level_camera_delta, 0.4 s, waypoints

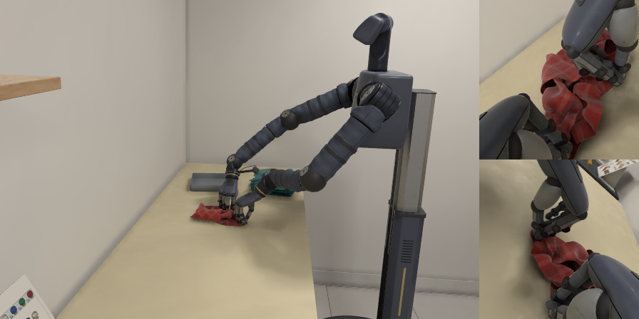R -17 711 1905, -1 100 -5, -19 -5 -98, 0, tips 14 42 125, 22 47 124, 4 52 126, -13 47 122, -28 49 109. L 33 711 1794, -6 100 0, 100 6 6, 0, tips 13 -39 124, 21 -44 123, 3 -50 126, -13 -47 122, -28 -49 110. Base. Camera 726, 1 24 97, 100 -3 0

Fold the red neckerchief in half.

R501478504502501499501t505531485i498484493m501490495r500500500l500500500 L499480495500500497500t505472487i498512494m502511495r500499500l500500500 B500500500
